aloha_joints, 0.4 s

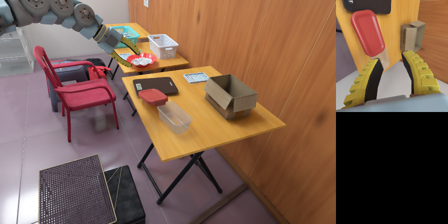R joints -18 3 -16 21 -62 -19 113, 665 211 242, 73 -17 -66, 68 19 70, 41. Torso joints 486. Camera 436 -535 574, 38 70 -60, 90 -43 6
[-0.321, 0.061, -0.274, 0.367, -1.074, -0.328, 1.966, 0.44, 0.486]

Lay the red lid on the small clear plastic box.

[-0.321, 0.061, -0.274, 0.366, -1.074, -0.328, 1.969, 0.43, 0.446]
